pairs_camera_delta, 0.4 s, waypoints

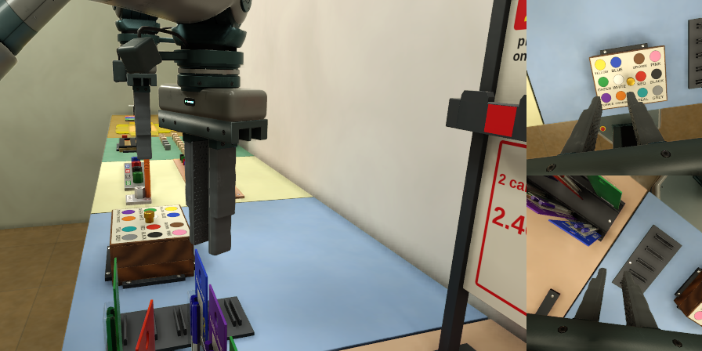R -60 69 463, -3 97 25, -69 -20 69, 26. L -220 -47 755, -3 97 25, 31 25 -92, 40. Base. Camera 353, 3 -97 -25

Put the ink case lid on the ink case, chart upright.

done
